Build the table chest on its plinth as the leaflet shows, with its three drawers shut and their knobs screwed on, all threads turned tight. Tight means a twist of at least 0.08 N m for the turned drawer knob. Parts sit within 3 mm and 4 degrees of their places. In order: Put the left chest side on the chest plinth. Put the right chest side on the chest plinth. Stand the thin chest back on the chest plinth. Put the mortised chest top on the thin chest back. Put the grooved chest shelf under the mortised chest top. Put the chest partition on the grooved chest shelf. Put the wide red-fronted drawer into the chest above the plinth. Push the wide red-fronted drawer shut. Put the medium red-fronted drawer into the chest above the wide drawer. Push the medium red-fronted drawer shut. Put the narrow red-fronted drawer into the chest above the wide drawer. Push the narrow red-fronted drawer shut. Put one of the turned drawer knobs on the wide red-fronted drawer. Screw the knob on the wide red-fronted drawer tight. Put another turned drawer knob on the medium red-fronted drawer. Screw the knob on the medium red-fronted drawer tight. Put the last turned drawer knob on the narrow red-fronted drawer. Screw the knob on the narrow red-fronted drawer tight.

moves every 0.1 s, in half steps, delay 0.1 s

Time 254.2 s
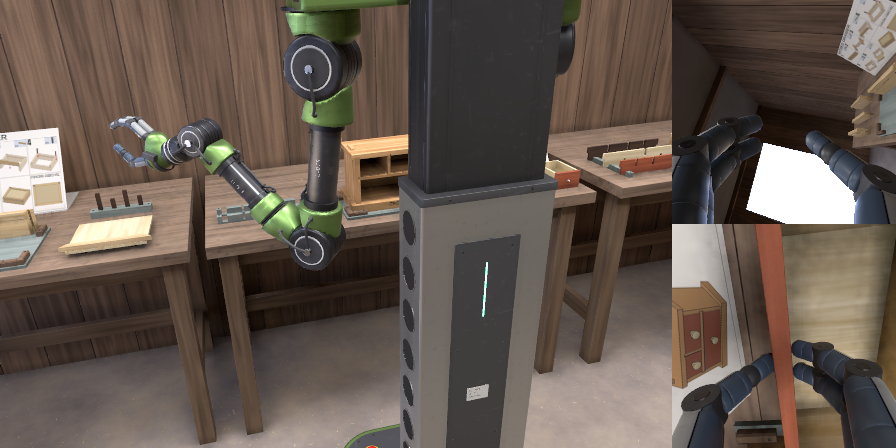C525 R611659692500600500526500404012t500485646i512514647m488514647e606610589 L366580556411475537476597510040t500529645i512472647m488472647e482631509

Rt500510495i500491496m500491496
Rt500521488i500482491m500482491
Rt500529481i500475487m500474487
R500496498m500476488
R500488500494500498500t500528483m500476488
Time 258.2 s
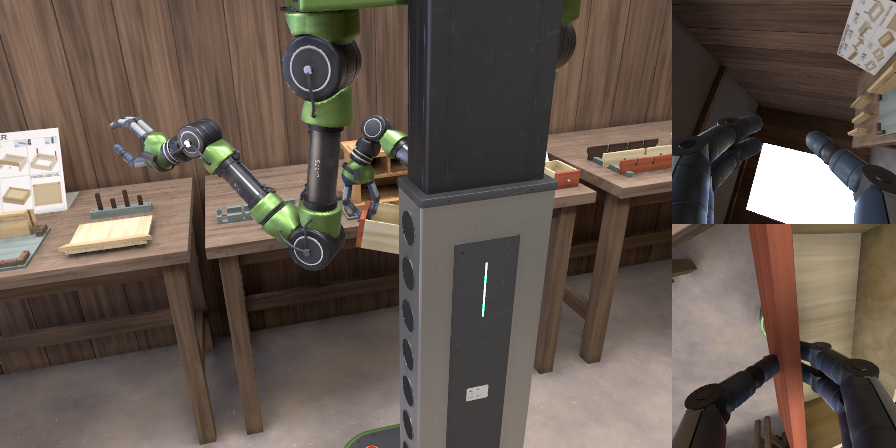C525 R506652586511597478599487493008t500489643i512513647m488514647e578628546 L365580556411475537477597510040t500529645i512472647m488472647e482631509

R449510468496488500500
hold
hold
hold
hold
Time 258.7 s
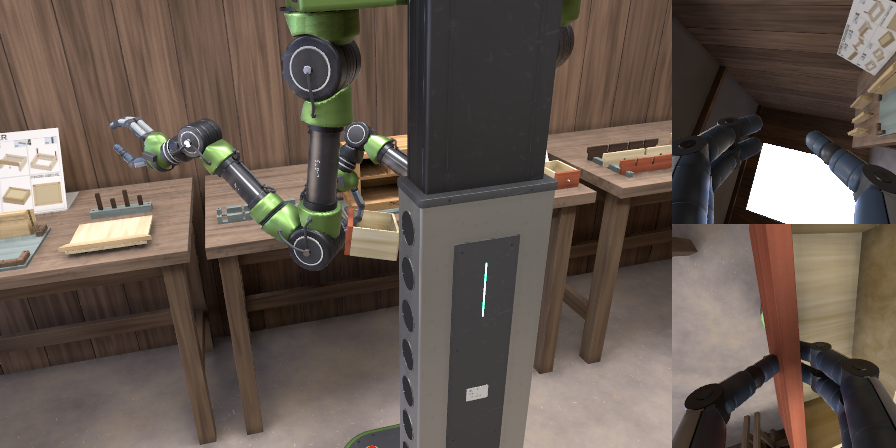C525 R499654582512596477599487499008t500489643i512513647m488514647e575627547 L365580556411475537477597510040t500529645i512472647m488472647e482631509

hold
R502494498 L502496498
R502486500m500470482e496488504 L502486498e500488500
R502472500e496474504 L504472498e500476500
R502456500e496458504 L504456498e500460500
R502442498e494448504 L504442498e498450502
R502430498e494442506 L502432498e494444504
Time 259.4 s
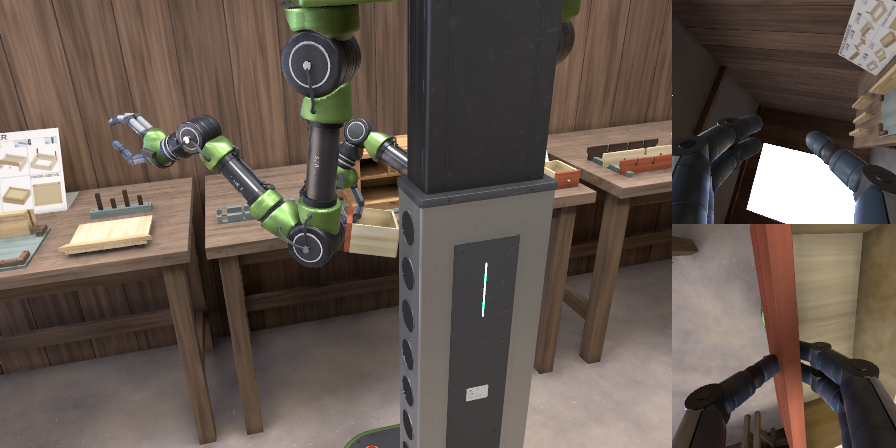C525 R499650582512596477599487499007t500489643i512513647m488513647e575622547 L365576556411475537476597510040t500529645i512472647m488472647e481626509

R502428498e494438506 L502430498e492440504
R502430498e494438504 L502432498e496440502
R502434498498498498500t500520491e496438504 L502436498e498440500
R502436498e496438504 L504436498e500440500
R502438498e496438502 L504438498e500440500
